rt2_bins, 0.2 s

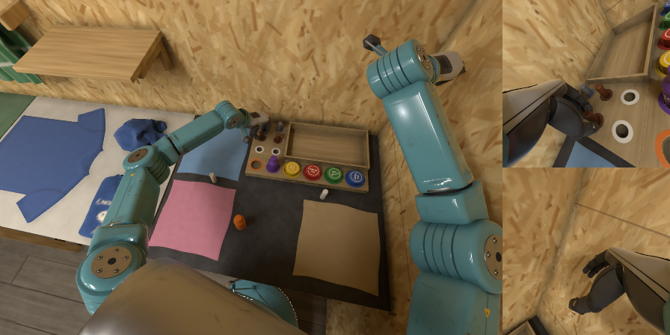R 715 -92 403, 49 -1 -87, 59 -73 34, 58, tips 15 10 124, 21 83 126, 4 83 126. L 656 286 55, 6 -5 -100, -94 32 -7, 23, tips 15 -27 125, 22 -65 125, 4 -66 125. Base. Camera 189 11 781, 38 28 -88, 50 -86 -6

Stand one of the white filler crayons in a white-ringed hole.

0 128 128 128 128 128 128 101 128 128 128 128 128 128 128 128 128 128 128 136 128 128 128 193 128 128 128 128 128 128 128 128 128 128 128 128
